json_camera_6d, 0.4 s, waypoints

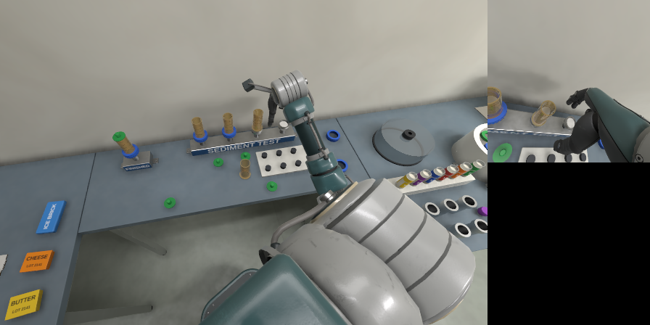R 97 -173 734, -8 49 87, 17 -85 50, 75, tips 15 2 125, 23 92 126, 7 92 125, -10 41 64, -22 40 57. Base. Head -38 58. Camera 709, 0 -53 -85
{"arm": {"position": [0.097, -0.173, 0.734], "rotation": [-0.982, -0.187, 0.013, 0.169, -0.849, 0.501], "gripper": 0.075, "thumb": [0.015, 0.002, 0.125], "index": [0.023, 0.092, 0.126], "middle": [0.007, 0.092, 0.125], "ring": [-0.010, 0.041, 0.064], "little": [-0.022, 0.040, 0.057]}, "base": [0.000, 0.000, 0.000], "head": [-0.669, 1.004]}

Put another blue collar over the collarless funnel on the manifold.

{"arm": {"position": [0.226, -0.104, 0.747], "rotation": [-0.953, -0.270, -0.135, 0.168, -0.845, 0.508], "gripper": 0.075, "thumb": [0.015, 0.001, 0.124], "index": [0.023, 0.092, 0.126], "middle": [0.007, 0.091, 0.125], "ring": [-0.010, 0.041, 0.066], "little": [-0.022, 0.040, 0.059]}, "base": [0.000, 0.000, 0.000], "head": [-0.668, 1.004]}
